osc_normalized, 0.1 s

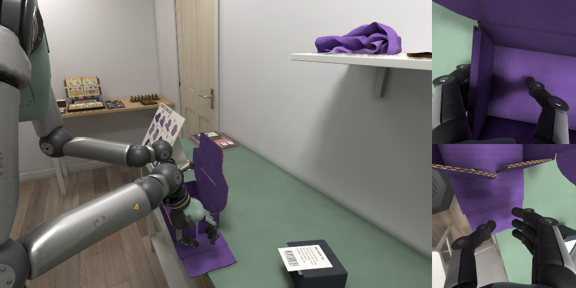R 410 -208 69, 39 -4 -92, 91 -17 39, 28, tips 0 -24 145, 23 22 146, 0 22 147, -23 22 146. L 475 75 25, 31 5 -95, -7 -99 -8, 81, tips 0 49 145, 23 -50 147, 0 -50 147, -23 -50 147. Base. Camera 132 -746 591, 48 80 -36, 85 -52 -1

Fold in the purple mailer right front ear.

[-0.103, -0.073, -0.017, 0.020, -0.077, -0.047, 0.55, 0.000, 0.000, 0.000, 0.000, 0.000, 0.000, 0.000, 0.000, 0.000, 0.000, 0.000, 0.000, 0.000, 0.000, 0.000, 0.000, 0.000, 0.000, -0.27, 0.000, 0.007, 0.000, 0.000, 0.000, 0.000, 0.000, 0.000, 0.000, 0.000, 0.000, 0.000, 0.000, 0.000, 0.000]
